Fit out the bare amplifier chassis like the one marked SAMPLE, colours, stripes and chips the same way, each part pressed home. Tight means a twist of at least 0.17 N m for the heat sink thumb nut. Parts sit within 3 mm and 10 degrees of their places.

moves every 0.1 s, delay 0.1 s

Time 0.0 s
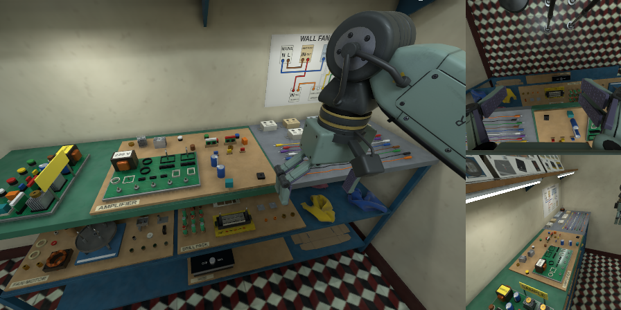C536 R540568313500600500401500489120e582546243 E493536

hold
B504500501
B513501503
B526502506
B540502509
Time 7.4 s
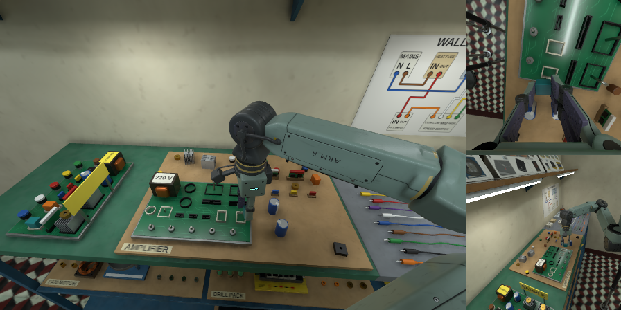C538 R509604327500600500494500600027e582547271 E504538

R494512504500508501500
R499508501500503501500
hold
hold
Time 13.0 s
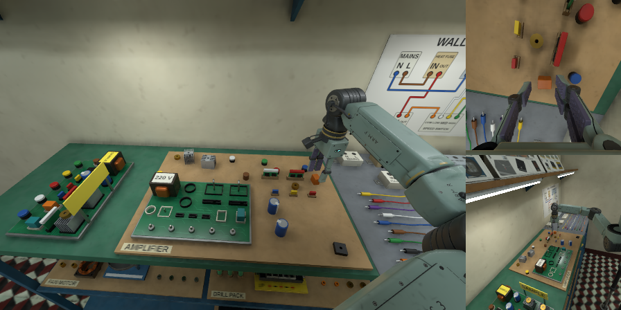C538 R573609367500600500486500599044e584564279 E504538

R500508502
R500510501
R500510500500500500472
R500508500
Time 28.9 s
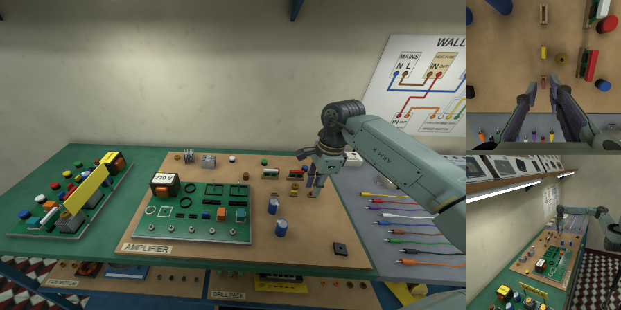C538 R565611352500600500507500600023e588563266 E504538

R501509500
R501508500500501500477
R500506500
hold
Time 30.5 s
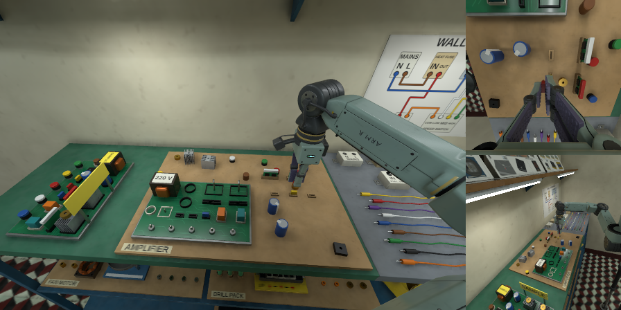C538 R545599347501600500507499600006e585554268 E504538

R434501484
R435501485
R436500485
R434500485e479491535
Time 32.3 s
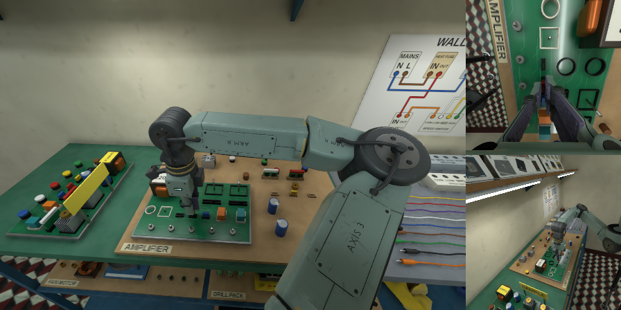C538 R472608330500600500507500600006e560550308 E504538

R501503500
R501505500
R500506500
R500506500
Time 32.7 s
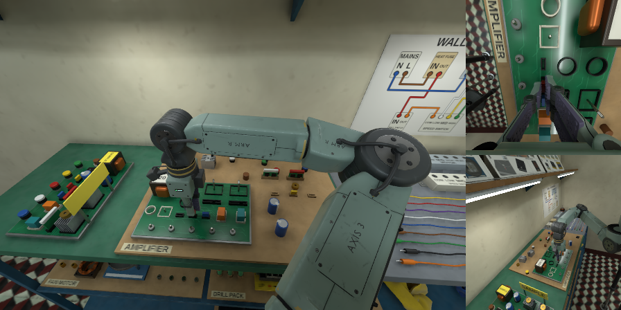C538 R472609330500600500507500600006e560551308 E504538

R500507500
R500509500
R500510500
R500510500
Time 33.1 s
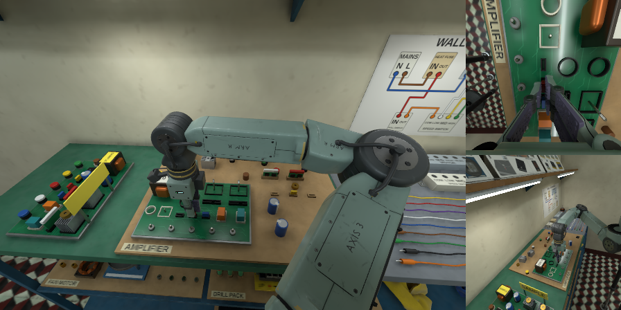C538 R472610330500600500507500600006e560551309 E504538

R501508500
hold
R500509500
R500508500
R500504500
R501499500
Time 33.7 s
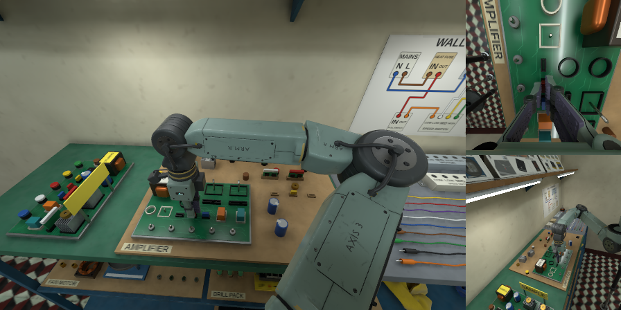C538 R472611331500600501507499600006e560552309 E504538

R501498500
hold
hold
R500499500500500500511
hold
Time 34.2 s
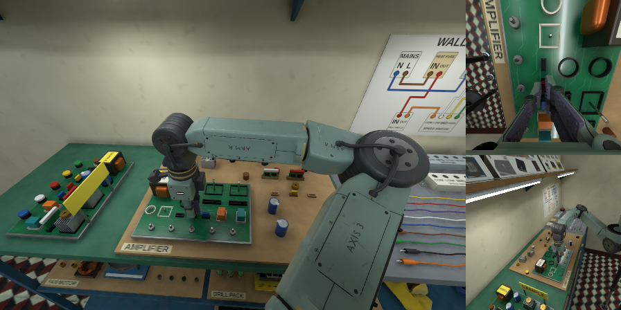C538 R472611330500600500507500600006e560552308 E504538

hold
hold
hold
hold
R500495500
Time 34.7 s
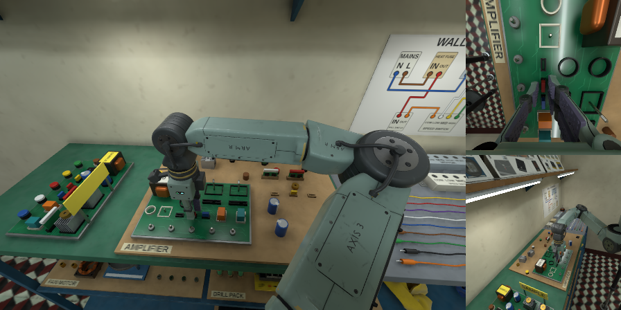C538 R472611330500600500507500600017e560552308 E504538

R500487500
R504482501500500500506
R510481503
R523485507
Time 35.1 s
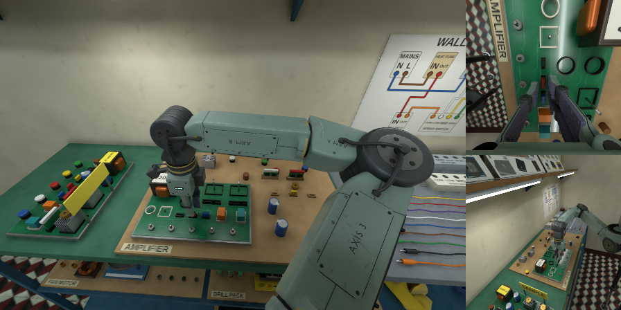C538 R473606330500600500507500600019e561550307 E504538

R538493512
R551499515
R559500517
R563500519
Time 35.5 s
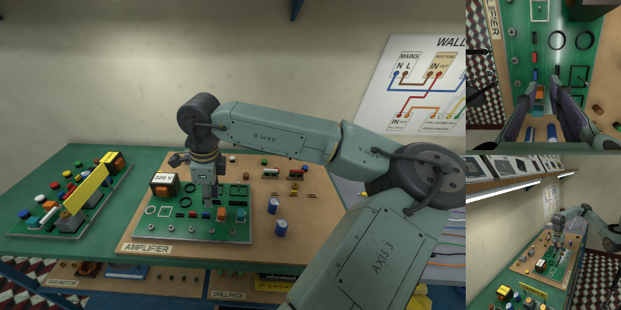C538 R488602335499600500507500600023e570552298 E504538

R563501518500500499500
R564501519e519501465
R563500519e513493467
R564500519e511499473
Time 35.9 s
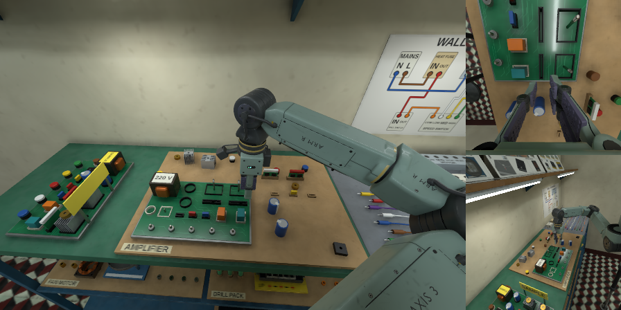C538 R515602343499600500507500600023e581557283 E504538

R562501518
R557507517
R545517514
R530521510
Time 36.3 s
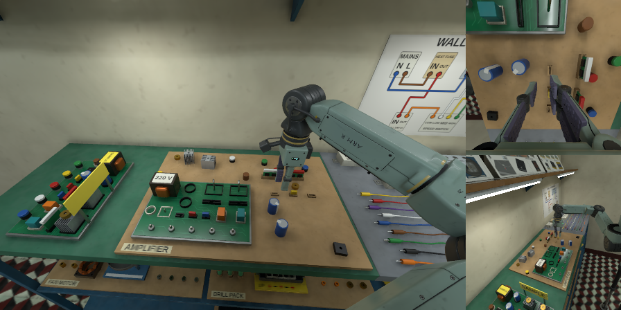C538 R542603350499600500507500600023e585560273 E504538

R515519505
R505513502
hold
hold
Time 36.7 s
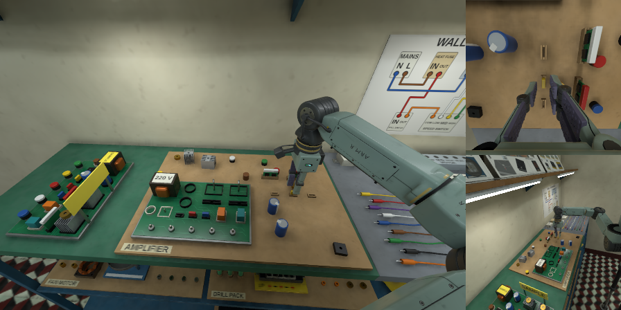C538 R550611353500600500507500600023e587564272 E504538

hold
hold
hold
R500503500
R500506500
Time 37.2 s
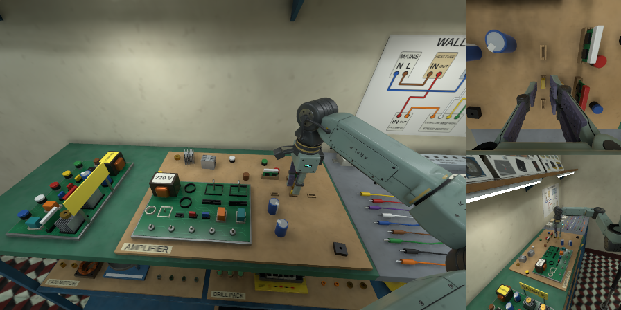C538 R550611353500600500507500600023e587564272 E504538

R501508500
R501507500500500500477
R500505500
R500503500
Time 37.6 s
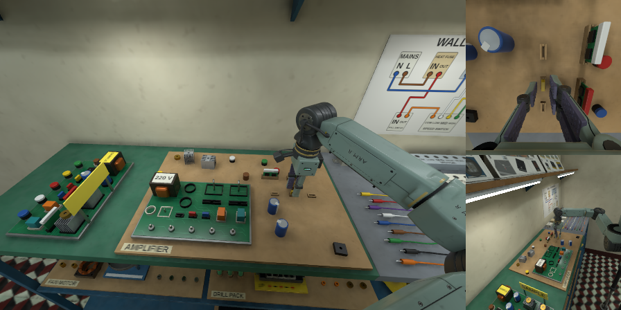C538 R551614353500600500507500600021e587565271 E504538

hold
hold
hold
R500492500
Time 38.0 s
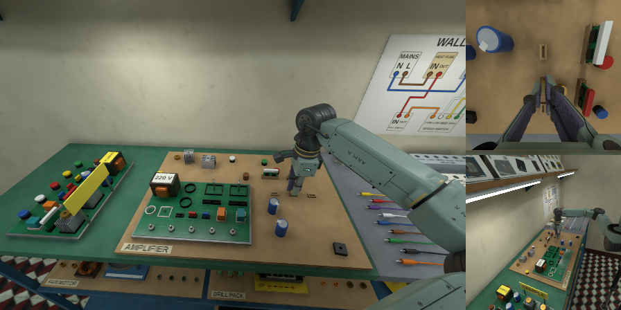C538 R551615353500600500507500600007e587566271 E504538

R498483500
R492472498
R483467496
R468474492
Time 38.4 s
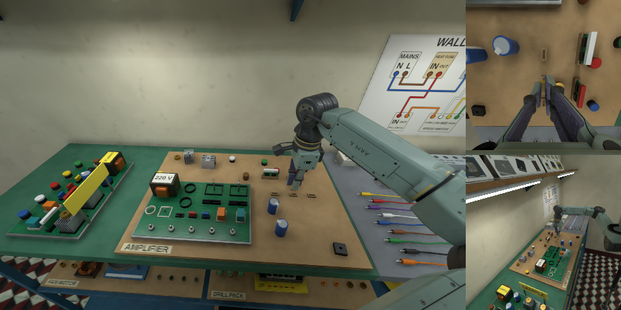C538 R548606353500600500507500600006e586562272 E504538

R454486488
R444495486
R439499485
R439500485
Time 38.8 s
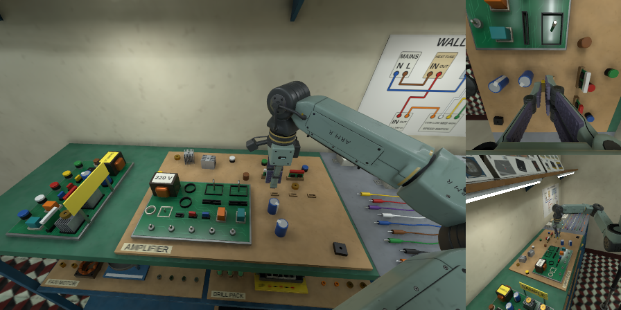C538 R528600347501600500507500600006e583556277 E504538

R439500484
R438500484
R438500485
R437500485
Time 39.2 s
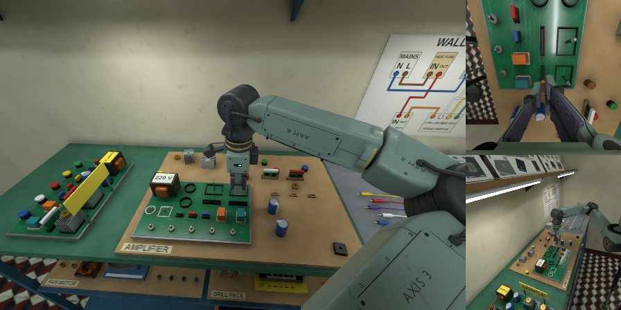C538 R501600341501600500507500600006e576551288 E504538

R437501484e468495539
R441501485e467504540
R444502486e464500536
R455507489e469497527
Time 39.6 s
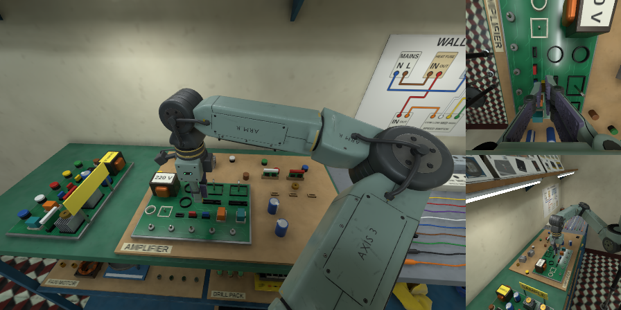C538 R475600334501600500507500600006e562547304 E504538

R468514492
R482516495
R493514498
R499508500
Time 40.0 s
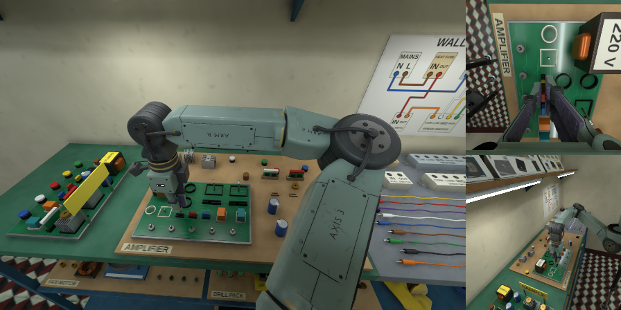C538 R463606331500600500507500600006e551547314 E504538

hold
hold
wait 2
R500501500
R501502501
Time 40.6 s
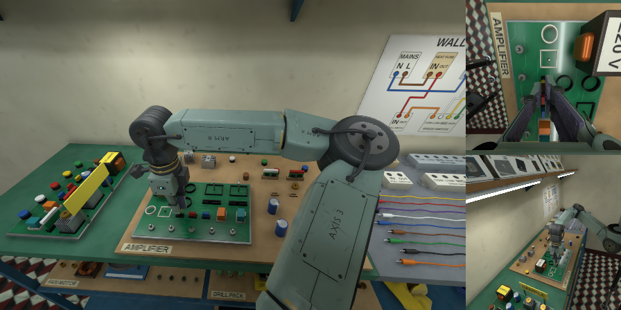C538 R463607331500600500507500600006e551548314 E504538

R501503501
R500504500
R500505500
R500506500
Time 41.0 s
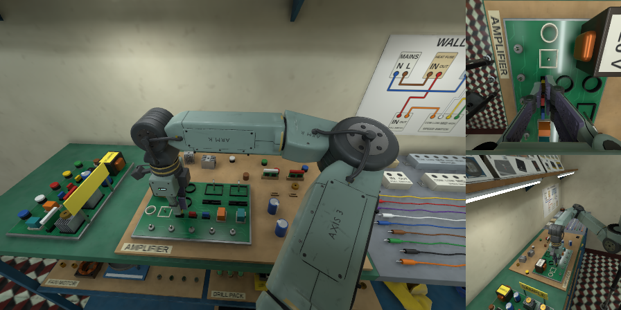C538 R463609331500600500507500600006e552549314 E504538

R500507500
R500509500
R500510500
R500510500
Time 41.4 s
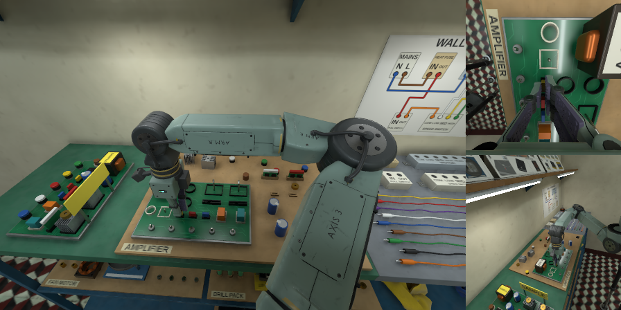C538 R463611331500600500507500600006e552549315 E504538

R500508501
hold
R500509501
R500508500
R500504500
R500499500
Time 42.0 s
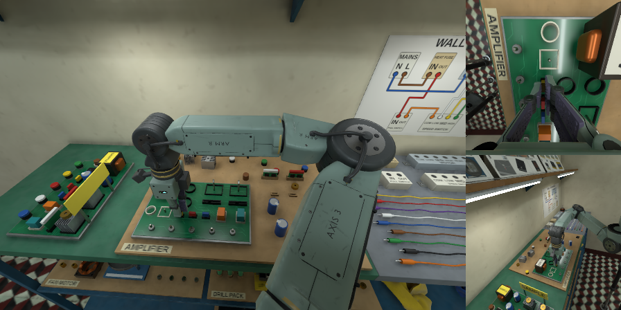C538 R463611331500600500507500600006e551550315 E504538

R500498500
hold
hold
R500498500500500500511
hold
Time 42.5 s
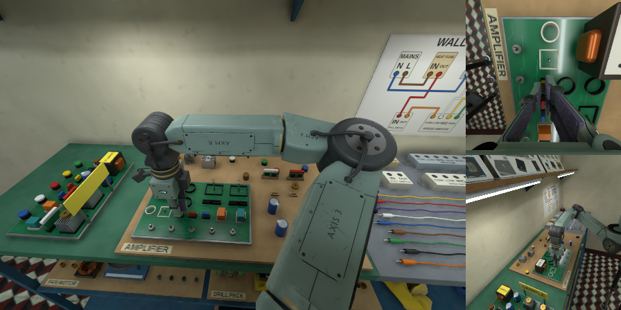C538 R463611331500600500507500600006e552549314 E504538

hold
hold
hold
hold
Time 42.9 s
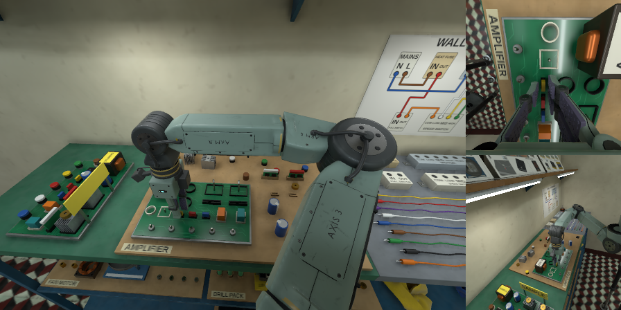C538 R463610331500600500507500600017e552549314 E504538

R500496500
R500489500
R504483500500500500527
R511481498
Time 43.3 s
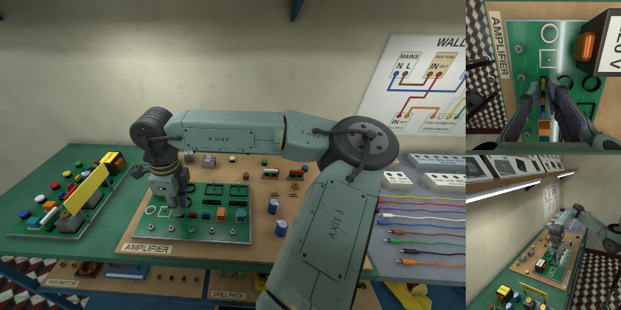C538 R463607331500600500507500600017e552548314 E504538

R524485495500501500500
R539494492500502500500
R551499489500502500500
R559500487499503500500
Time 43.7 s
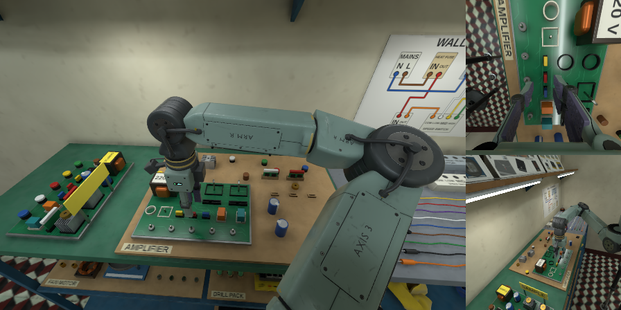C538 R476602328500600500508500600041e561548306 E504538

R563501486499503500500
R563501486500503499500
R563500486500503499500e534517439
R564500486499503499500e527506431
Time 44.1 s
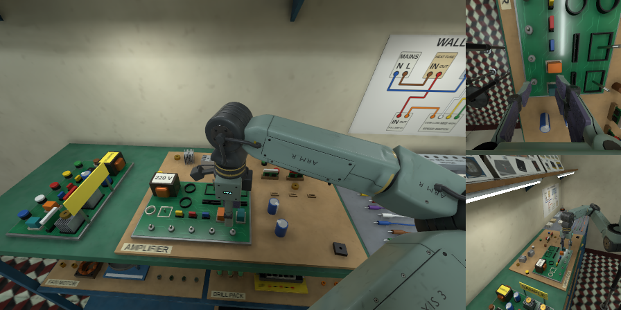C538 R503602322499600501513499599044e580555284 E504538

R564501486499502499500e519501429
R565501486499502499500e511498429
R564500487499503499500e506500434
R565500487500503499500e499497437
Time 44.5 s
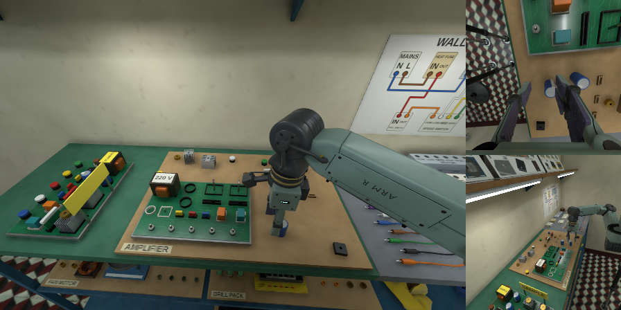C538 R530602316499600500516500599044e589557253 E504538

R564502487500503499500e497502445
R564505486500503499500e492498451
R555513488e492499461
R544523491500502499500
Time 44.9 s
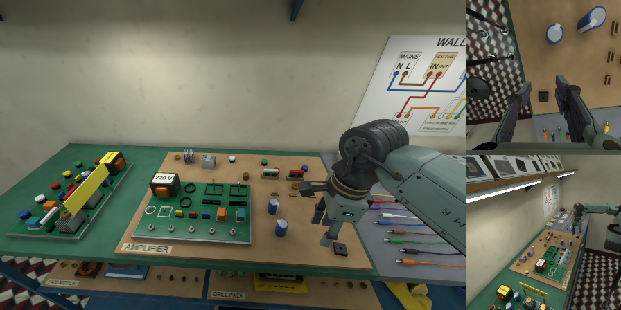C538 R557604310499600500521500598044e588558228 E504538

R531526494
R516521497
R506513499
R501506500
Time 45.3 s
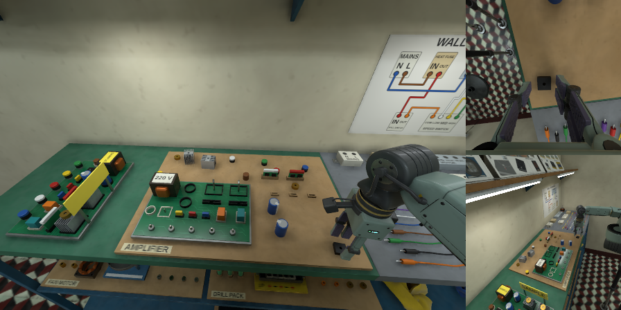C538 R569613308499600500522500598044e587563220 E504538

hold
hold
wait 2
R500502501500499500500
R500505502500497500500
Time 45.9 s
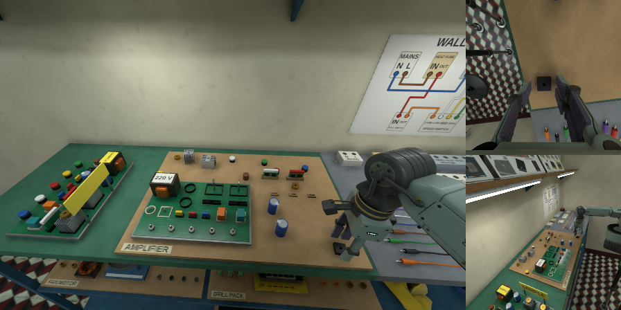C538 R569614308500600500522500598044e587564220 E504538

R500506502
R500506501500499500472
R501504500
hold
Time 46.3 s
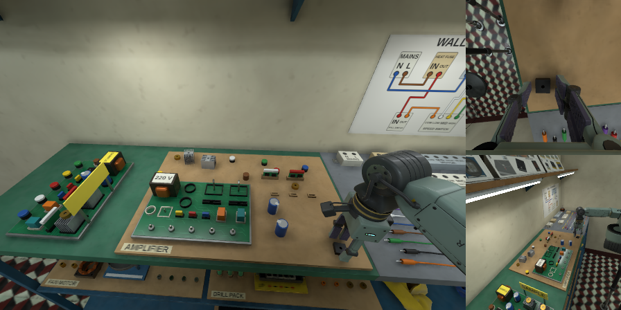C538 R569616308500600500519500598044e587565220 E504538

hold
hold
hold
R499492500
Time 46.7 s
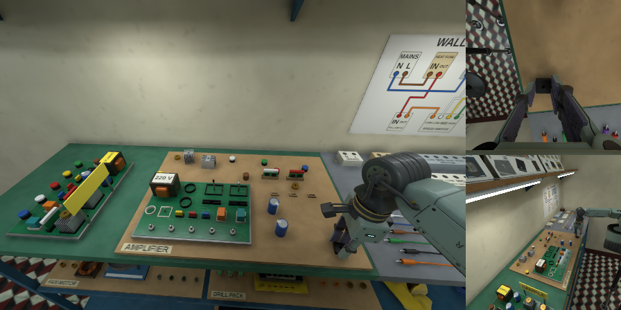C538 R569617308500600500519500598028e587565220 E504538

R498483500
R492471502
R482464504
R467470507499499500500
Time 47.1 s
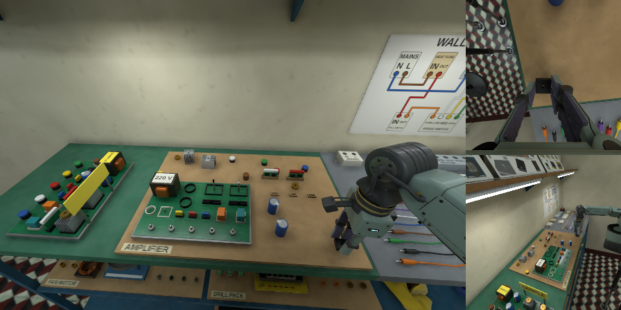C538 R567610309500600501519499598027e587562221 E504538

R453482510499498500500
R444493513500498501500
R438498514500498501500e499479539
R436500514500498501500
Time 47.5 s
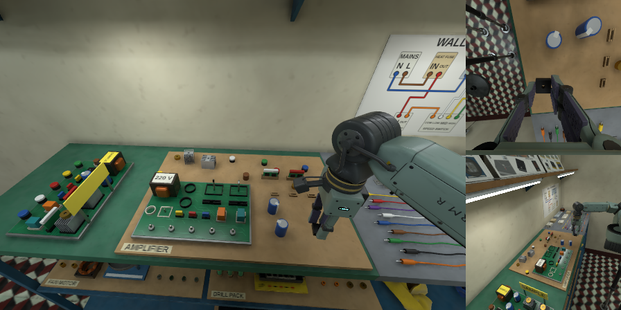C538 R549600313501600500517500598027e587553232 E504538

R437501513500498501500e497489553
R438501513500498501500e496499561
R437501514500498501500e493506570
R436500515501498501500e484501571
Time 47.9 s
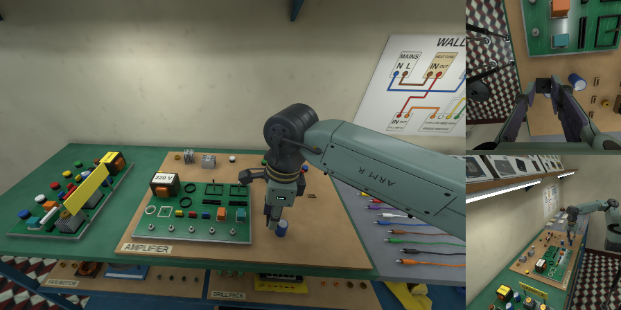C538 R522600319501600500514500599027e585546255 E504538

R435500515501498501500e477503572
R436500514500498501500e470501569
R436500514500498501500e463506569
R437500514501498501500e458504562
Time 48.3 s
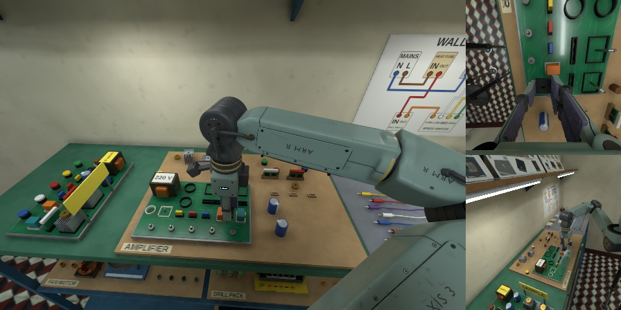C538 R494600325501600499511501599027e575546286 E504538

R438501514501498501500e453499553
R437500514501498501500e450505551
R442502513500498501500e450507543
R453510511e459505530
